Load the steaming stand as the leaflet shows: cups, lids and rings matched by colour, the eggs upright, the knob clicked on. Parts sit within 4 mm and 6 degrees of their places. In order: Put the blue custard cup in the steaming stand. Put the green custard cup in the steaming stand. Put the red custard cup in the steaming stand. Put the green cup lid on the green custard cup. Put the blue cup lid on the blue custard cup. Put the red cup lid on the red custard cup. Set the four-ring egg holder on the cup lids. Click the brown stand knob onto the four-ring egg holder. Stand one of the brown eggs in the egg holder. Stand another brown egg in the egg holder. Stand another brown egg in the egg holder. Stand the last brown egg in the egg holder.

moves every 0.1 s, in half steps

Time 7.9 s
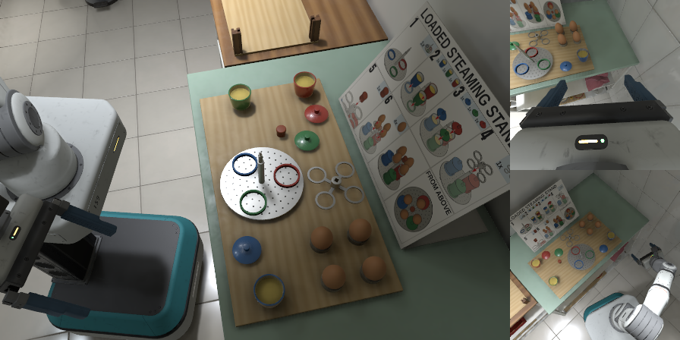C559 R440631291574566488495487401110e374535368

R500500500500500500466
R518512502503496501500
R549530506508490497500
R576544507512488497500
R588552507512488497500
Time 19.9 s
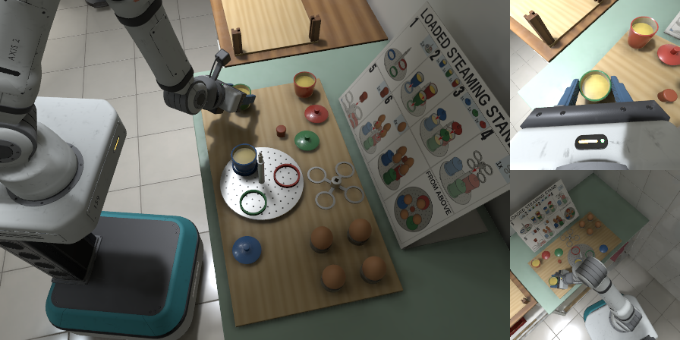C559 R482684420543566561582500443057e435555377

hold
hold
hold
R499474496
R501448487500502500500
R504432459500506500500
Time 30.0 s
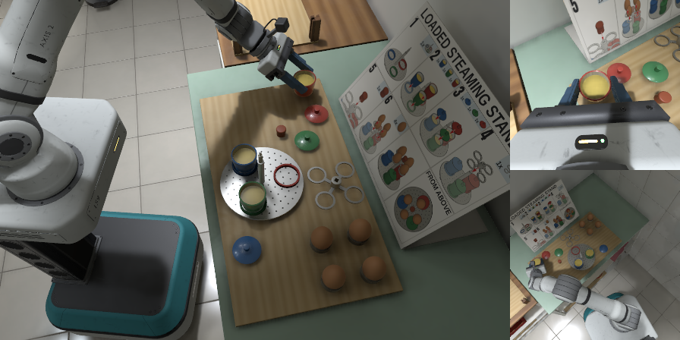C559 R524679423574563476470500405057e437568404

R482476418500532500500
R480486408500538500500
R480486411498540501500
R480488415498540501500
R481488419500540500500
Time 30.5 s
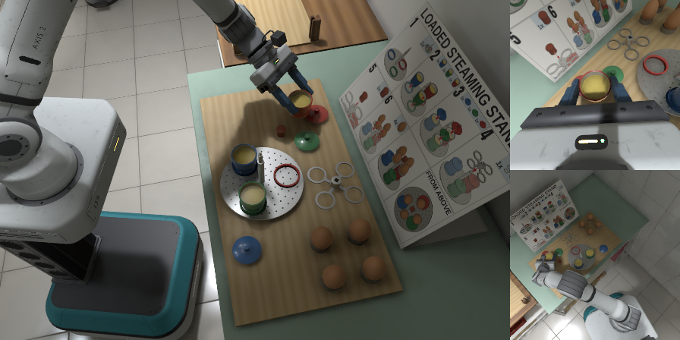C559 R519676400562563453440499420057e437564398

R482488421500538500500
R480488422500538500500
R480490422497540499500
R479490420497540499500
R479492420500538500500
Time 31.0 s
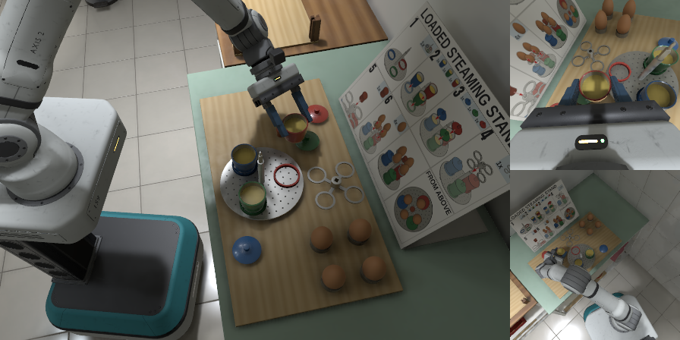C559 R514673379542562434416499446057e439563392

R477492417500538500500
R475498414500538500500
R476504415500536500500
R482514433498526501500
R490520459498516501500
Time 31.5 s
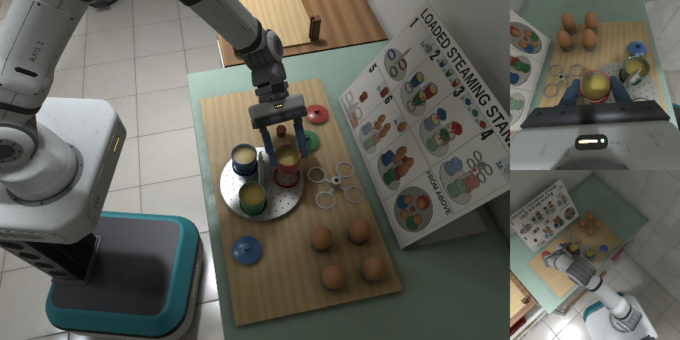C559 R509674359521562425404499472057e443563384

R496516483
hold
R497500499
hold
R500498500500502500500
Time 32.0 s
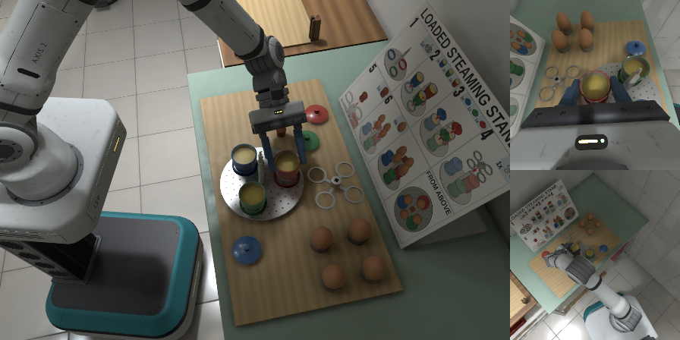C559 R509676358520562424404499474057e445565383

R500498500
hold
hold
hold
R500508500
R499516503499500503500
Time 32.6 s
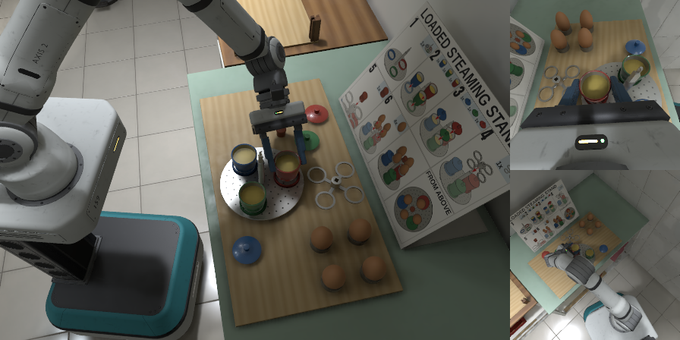C559 R509677358519562424403499474057e445565383

R501520502
R501518502
R500514500
R500512500
hold
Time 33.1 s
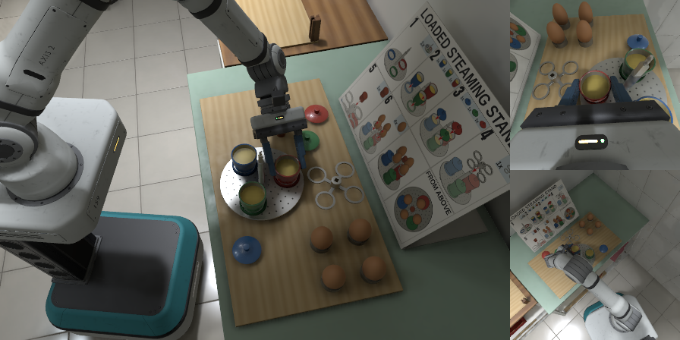C559 R509681358518562424403498475057e448568384

hold
R500500500500500500510
R500500500500500500508
hold
hold
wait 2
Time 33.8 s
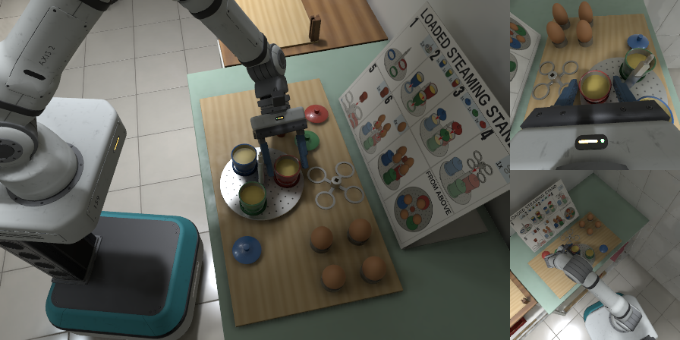C559 R509681358519562424403498475067e448569384

hold
hold
hold
hold
R500476500500498500500
R501450502500494500500
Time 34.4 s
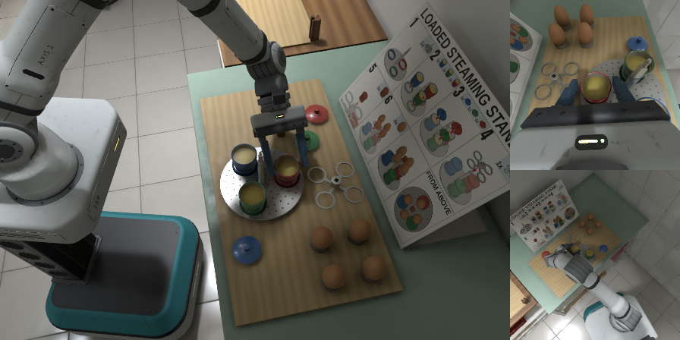C559 R509678359519562424404498473065e447568384

R504424509503484501500
R510414522503474501500
R521430546503468501500
R530464571503466501465
R537510586503464501500
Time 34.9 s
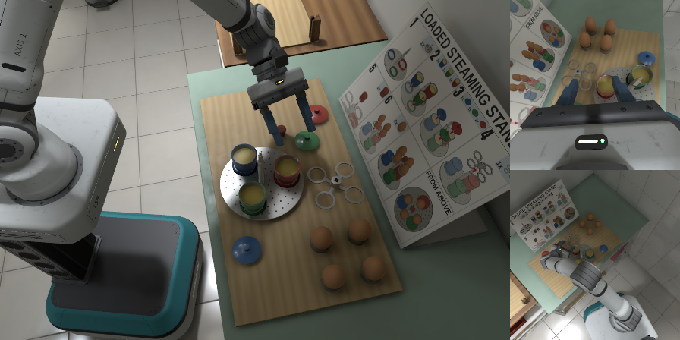C559 R514663370537564433413498450065e435557383

R534544585503464501500
R531564577506466501500
R528568568506470501500
R520558545503480501500
R508544523502488499500
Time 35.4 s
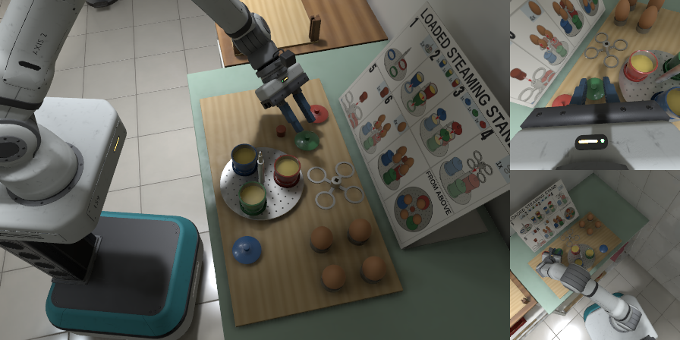C559 R521678387551566446428499430030e440564392

R503524508
hold
R500502500
hold
hold
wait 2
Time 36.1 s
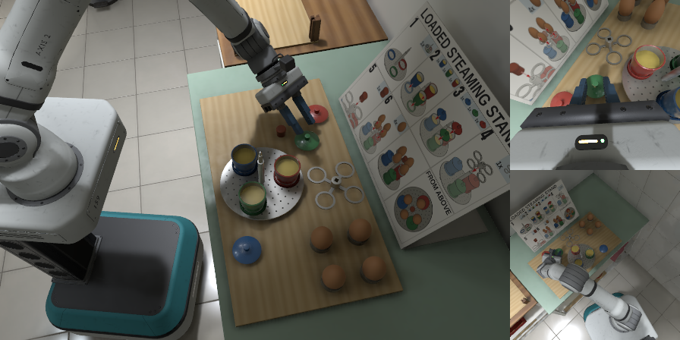C559 R521680387553566447429500429030e442566393

R506516494
R511532488
R511534488
R507524493
R503510498
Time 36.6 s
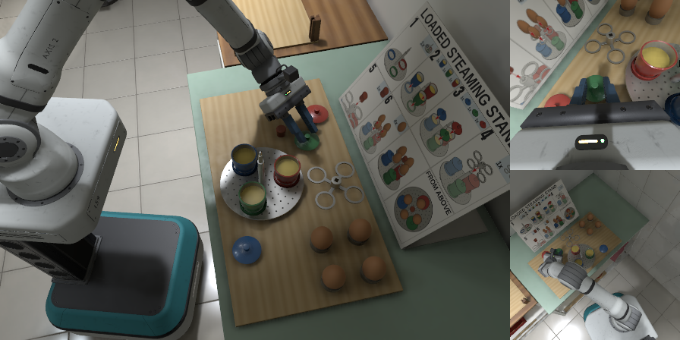C559 R523686385552566447429500429030e446570393

R502504499
hold
R500500500500498500477
hold
R499500498500500500500
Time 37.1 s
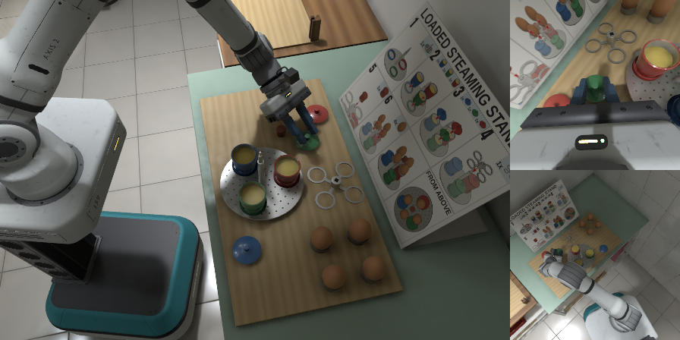C559 R523687385553566447430500429030e446570393

hold
R500498500
hold
hold
hold
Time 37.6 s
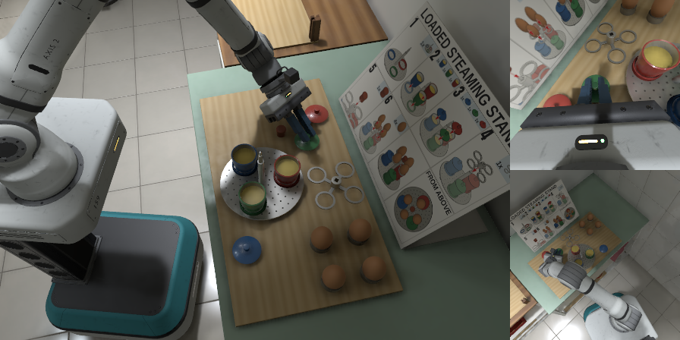C559 R523687385553567447429500429012e446570393

R499474498500500500495
R495448496
R485420484
R474410467
R462412449
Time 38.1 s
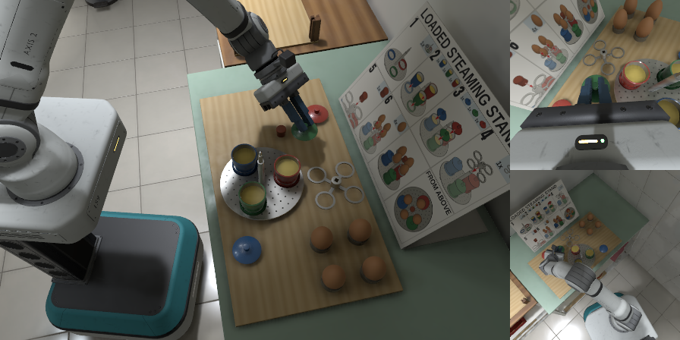C559 R519670380553567447430500429012e438560387

R451422436
R445428431
R444432429
R443434427
R442438426
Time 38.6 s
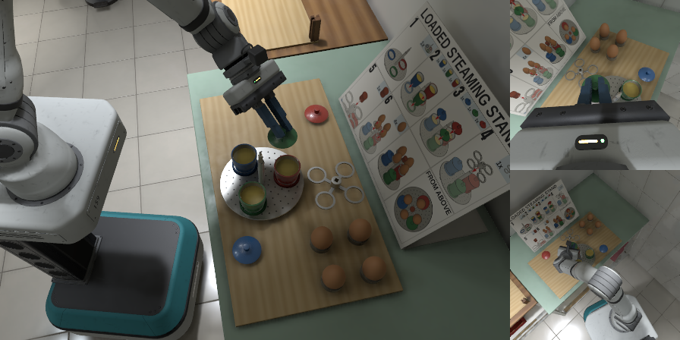C559 R505652362553567448430500429012e418544373

R440448422
R439466421
R444510429
R454556441
R474588464
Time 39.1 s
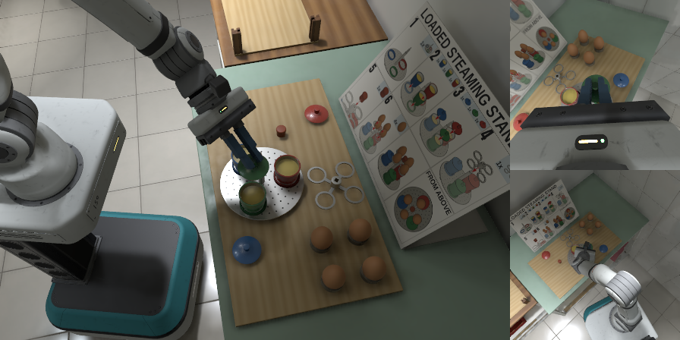C559 R492654344553567447430500429012e406539364

R488596482
R495580496
R497556499
R498526501
R500508500
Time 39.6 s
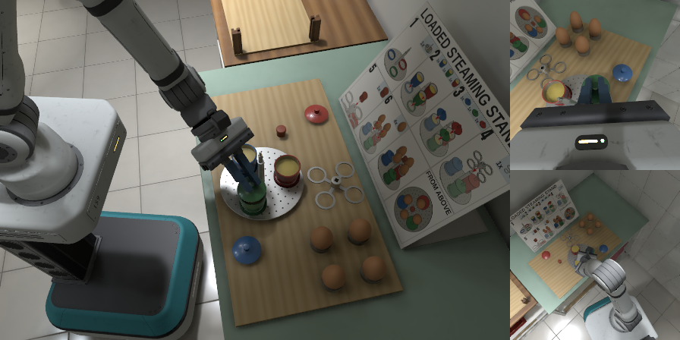C559 R490669343553567447429500429012e422545367

hold
hold
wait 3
R501508502
R501516502
R501520502
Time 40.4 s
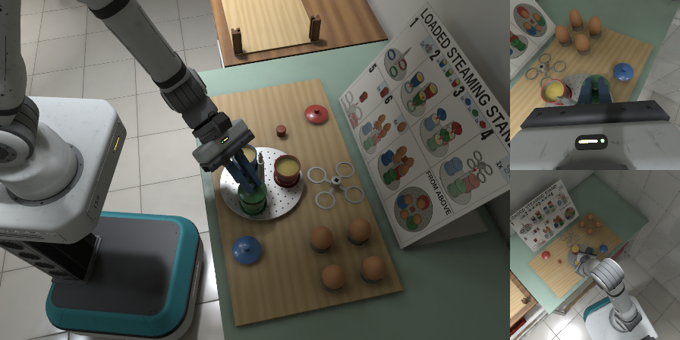C559 R491671343553567447429500429012e423546367

R498518501
R498514501
R500510500
hold
hold
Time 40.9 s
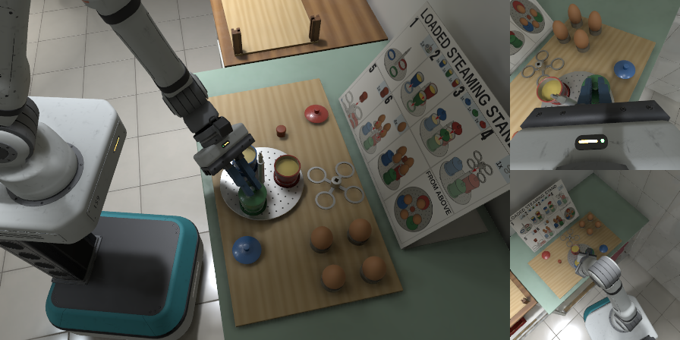C559 R491674343553567447429500429012e427548368

hold
R500500500500500500519
hold
hold
hold
hold
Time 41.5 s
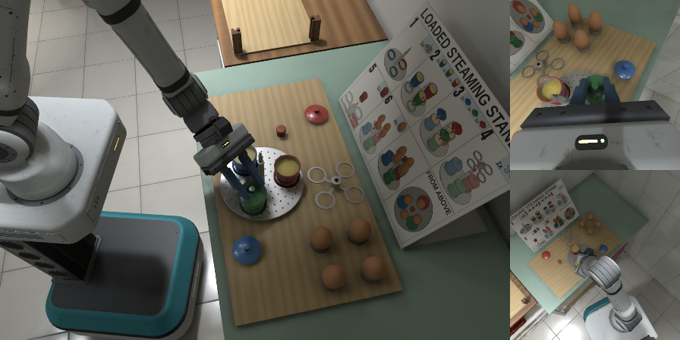C559 R491674343553567447429500429031e427548368

hold
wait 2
R499482496
R497468485501502502500
R492470455504508502500
R490486426506512506500
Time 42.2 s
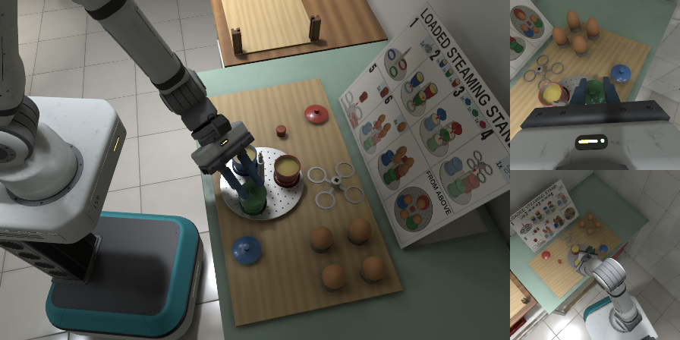C559 R490670339551568447428500431031e422545365

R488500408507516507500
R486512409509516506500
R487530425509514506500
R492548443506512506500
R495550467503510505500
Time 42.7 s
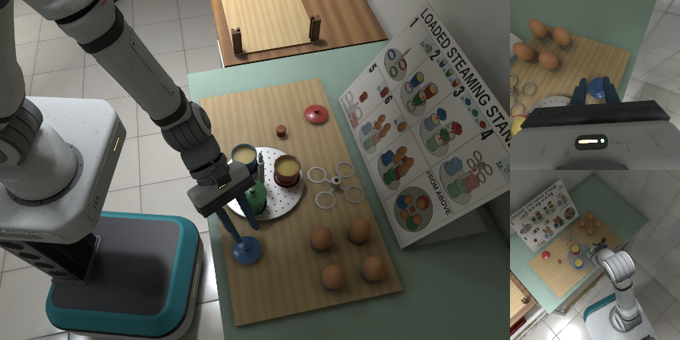C559 R487675319540574446420500440031e425547354

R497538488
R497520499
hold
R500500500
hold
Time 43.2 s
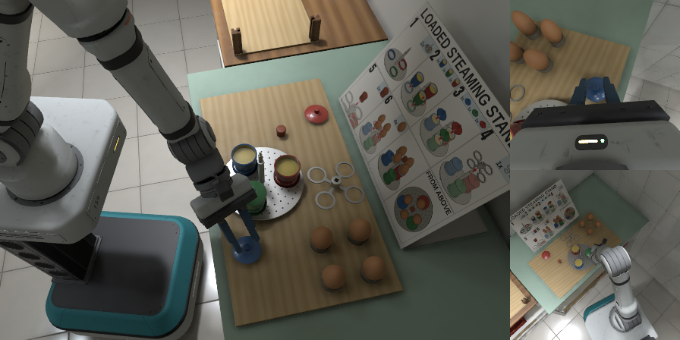C559 R487680317538575446418499442031e430550353

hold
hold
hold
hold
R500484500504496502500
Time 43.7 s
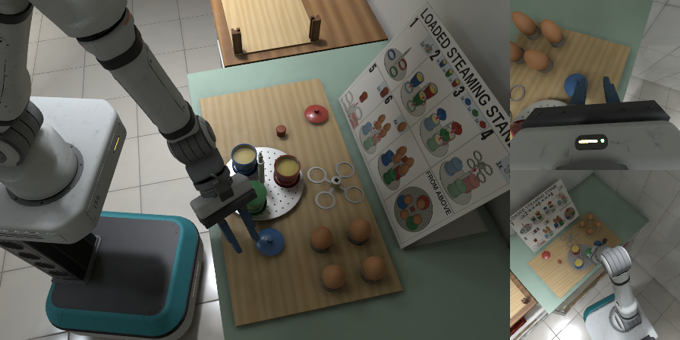C559 R487680317538575446418499442031e430550353

R501468502507492507500
R499466503512484514500
R499476506515476516500
R503480505519470514500
R504480507520468508500
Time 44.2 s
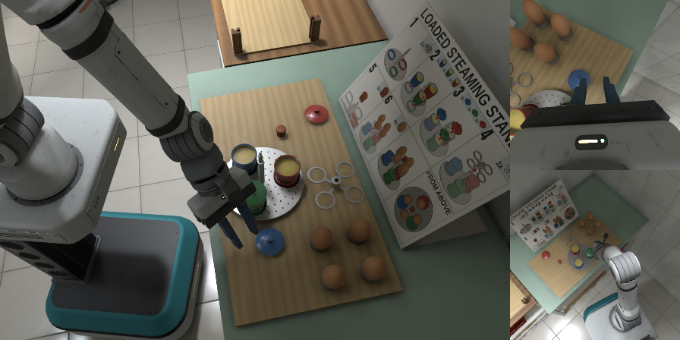C559 R487674318537584461429498429031e419544350

R508482509517466503500
R511486510514466500500
R513492506512470497500
R510498505511476498500
R509504506508478497500
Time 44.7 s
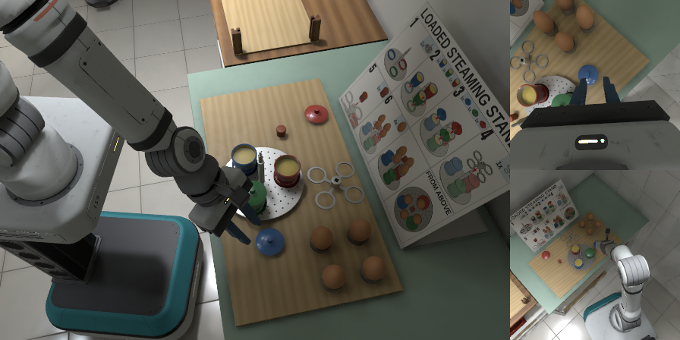C559 R490671320545588483451508413031e414542346

R510506508507476496500
R513510506505472490500
R516512506503468483500
R516512506500464478500
R515514505497466478500
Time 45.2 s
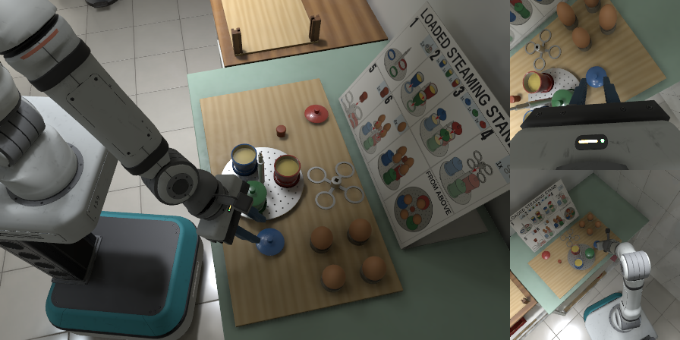C559 R493673322555583499476515404031e417544341

R512514504495470477500
R511516502489472476500
R511516502485474477500
R508518502482476476500
R506522501481480482500
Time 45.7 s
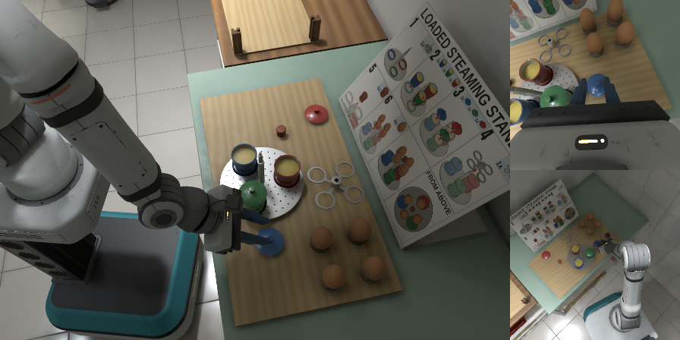C559 R496677323571570507503508400031e424549334

R502520499484488487500
R502510499
hold
R500498500500500500500
hold
R500500500
hold
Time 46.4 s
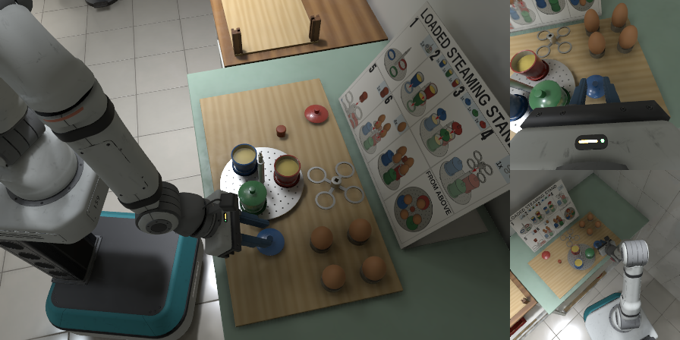C559 R497680323575566506508500400031e428552332

hold
R508518502
R515534505
R517536503
R513524501
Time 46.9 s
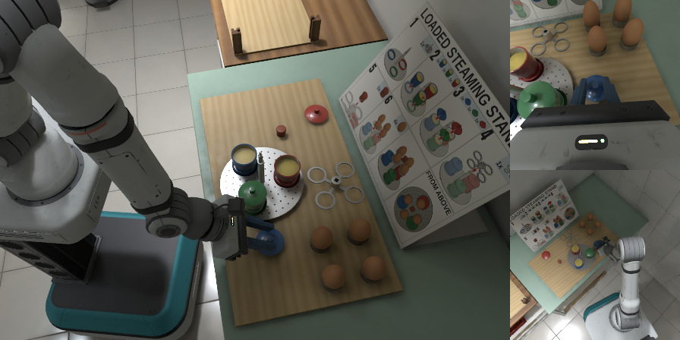C559 R500686323574566506508500400031e433556330

hold
R500504500
R500500500
R500500500500500500477
hold
hold
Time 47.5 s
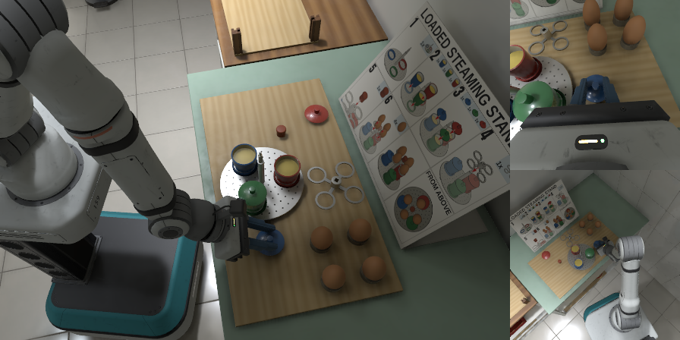C559 R500687323574566506508500400024e435558330

hold
hold
hold
hold
R500500500500500500495
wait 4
R498476501500496500500
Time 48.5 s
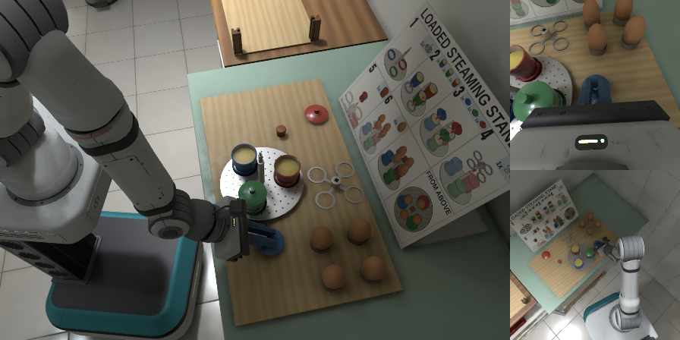C559 R500687323574567507509500400012e435558330

R498452504500492500500
R495424518500486500500
R491412534500478500500
R487412556500470500500
R481420570500466500500
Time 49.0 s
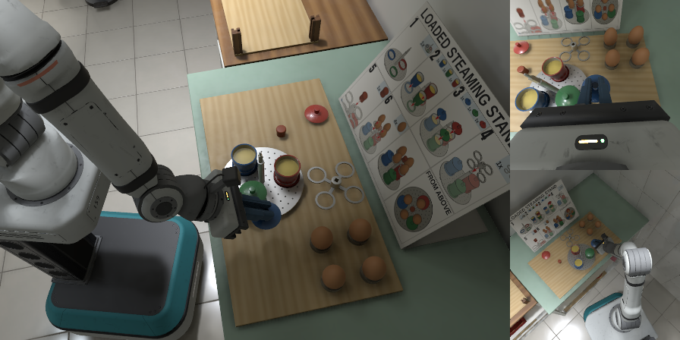C559 R498667332572566520527500404012e419546338

R480428580500466500500
R478430584502464499500
R478432586502462499500
R476438587501462502500
R475450593501462502500
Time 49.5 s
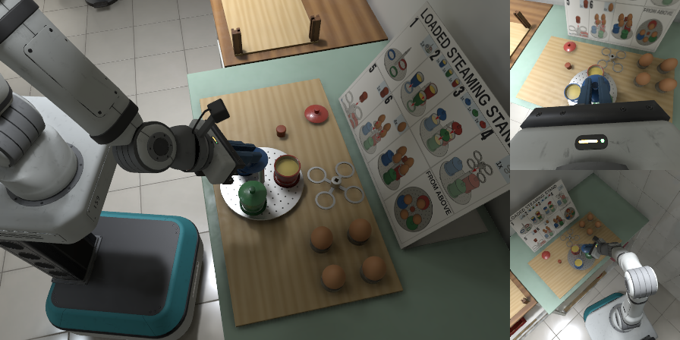C559 R491649354562567542556500417012e402538349

R474472596502464499500
R477516585502464499500
R482560567503466501500
R489588541503468501500
R493592522500474500500
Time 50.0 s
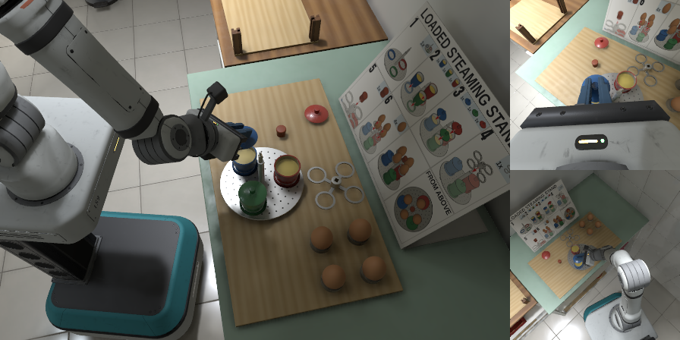C559 R486660370547566559578501437012e410540349

R494574506500482500500
R497550502500490500500
R498524501
R500508500500498500500
hold
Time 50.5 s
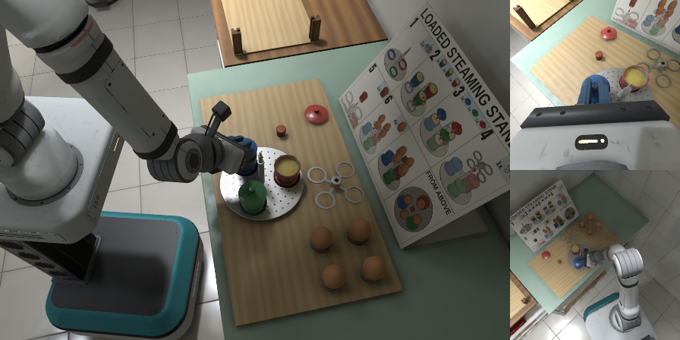C559 R486669371543566562582501443012e422546345

hold
hold
R498498501
hold
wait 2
R500508500
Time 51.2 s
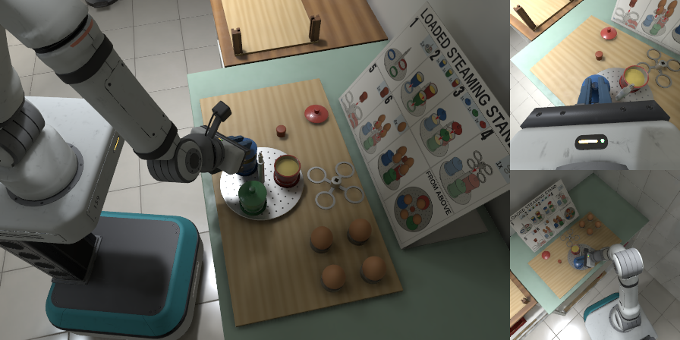C559 R486669371543566562582501443012e422546345

R500516500
R500520500
R500516500
R499514498
R500510500
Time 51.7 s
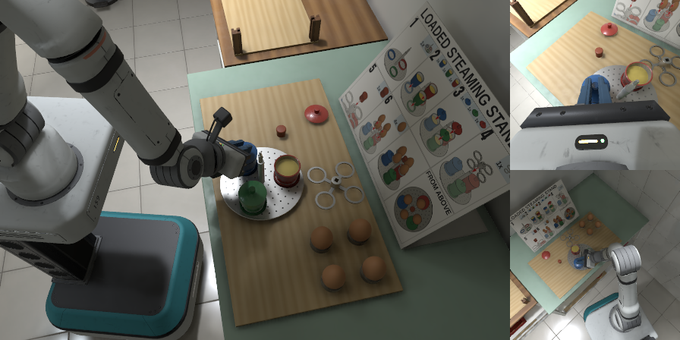C559 R486673371543566562582501443012e426548344

hold
hold
R500502500500500500519
hold
hold
hold
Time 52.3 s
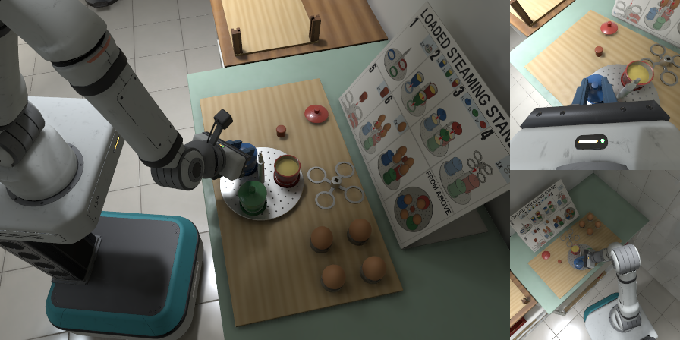C559 R486674371543566562582501443028e427549344

hold
hold
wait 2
R501476502496502501500
R507456507492506503500
R523460523486510512500
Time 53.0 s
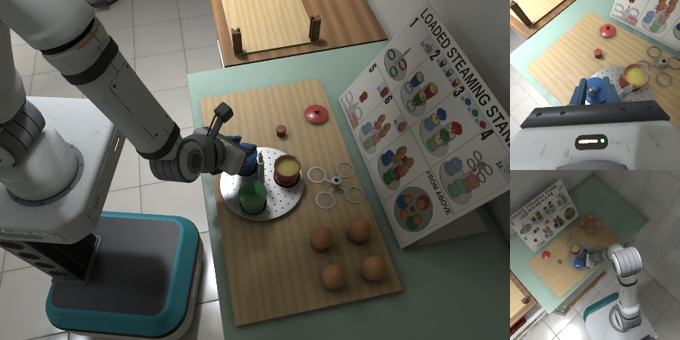C559 R486670371543568559581500441031e422546347

R540482539480514520500
R550500544478520521500
R546508541480526518500
R543512536483530514500
R542510535482532509500
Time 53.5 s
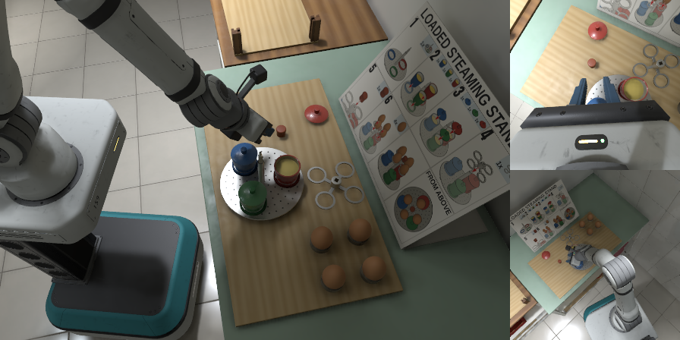C559 R497670381540584538568501427031e420544359

R542508535483534504500
R541506533487536499500
R541508533491536494500
R539506530492536491500
R532506527496532491500
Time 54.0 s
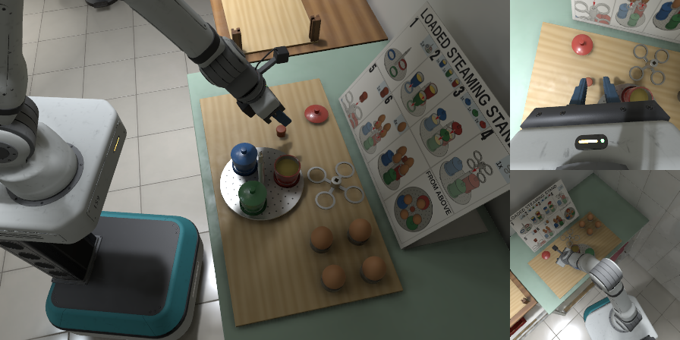C559 R508672390549586514542491410031e425547369

R534502526498528487500
R534504526502526484500
R537504531504528481500
R538506533506530480500
R539508534508528476500
